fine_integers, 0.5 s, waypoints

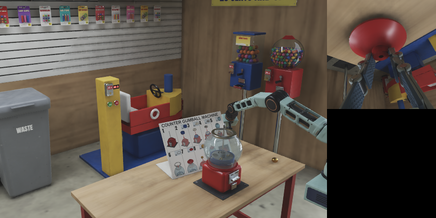R 832 -166 798, 51 -25 -82, 45 89 1, 29. Base. Camera -413 1361 1604, 73 -60 -31, -64 -77 0
83150,-16584,79836,5914,24746,-1765,2908,0,0,0

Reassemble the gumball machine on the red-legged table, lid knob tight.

77519,-14928,98666,5912,24724,-1749,1744,1,21,0
